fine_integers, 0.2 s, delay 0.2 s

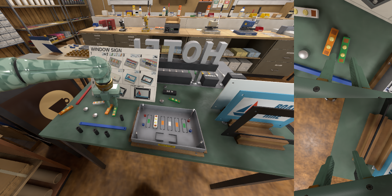R 277 -500 142, 1 0 -100, 93 36 0, 40. L 529 183 62, 0 1 -100, 3 -100 -1, 30. Base. Head 0 44. Camera 182 0 447, 72 0 -69, 0 -100 0
27658,-49980,14245,17767,25852,34,3975,52869,18325,6159,-31356,-416,-29,2969,0,0,0,12,7680

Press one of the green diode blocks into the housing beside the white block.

27662,-49973,14236,17767,25853,32,3975,53127,18226,3832,-31441,-560,-24,2969,-7,-12,-1,7,7682
